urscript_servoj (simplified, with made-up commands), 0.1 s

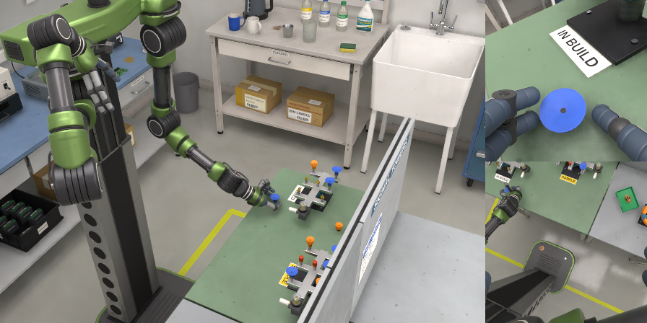R joints 47 81 143 -27 95 -6, 234 -232 1604, 32 22 -92, 47 -88 -5, 126, tips 0 -75 146, 12 74 147, -12 74 147. L joints -6 -15 82 -50 -26 165, 450 327 872, 31 76 -57, 82 -52 -26, 44, tips 0 31 146, 12 -30 147, -12 -31 147. Torso joints 812. Base. Camera 1125 -1133 2285, -39 70 -61, 88 47 -3
right: servoj([0.8229, 1.4185, 2.4920, -0.4799, 1.6534, -0.1041])
right: rq_move(0)
right: set_thumb([0.000, -0.075, 0.146])
right: set_index([0.012, 0.074, 0.147])
right: set_middle([-0.012, 0.074, 0.147])
left: servoj([-0.1126, -0.2551, 1.4390, -0.8743, -0.4542, 2.8758])
left: rq_move(165)
left: set_thumb([0.000, 0.031, 0.146])
left: set_index([0.012, -0.030, 0.147])
left: set_middle([-0.012, -0.031, 0.147])
set_torso([0.812])
set_base([0.000, 0.000, 0.0000])

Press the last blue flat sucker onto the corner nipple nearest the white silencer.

right: servoj([0.8242, 1.4193, 2.4922, -0.4792, 1.6524, -0.1046])
left: servoj([-0.1127, -0.2549, 1.4382, -0.8713, -0.4567, 2.8725])
left: rq_move(184)
left: set_thumb([0.000, 0.026, 0.146])
left: set_index([0.012, -0.025, 0.147])
left: set_middle([-0.012, -0.025, 0.147])
set_base([0.000, 0.000, -0.0004])
